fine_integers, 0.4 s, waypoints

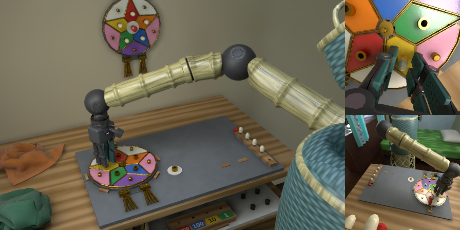R 812 258 845, -1 0 -100, -28 96 1, 26. Camera -221 667 1626, 72 -49 -49, -58 -81 -3
81165,25836,84485,4482,-31030,-89,2603

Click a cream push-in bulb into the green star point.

79664,23195,88704,4482,-31037,-91,3651
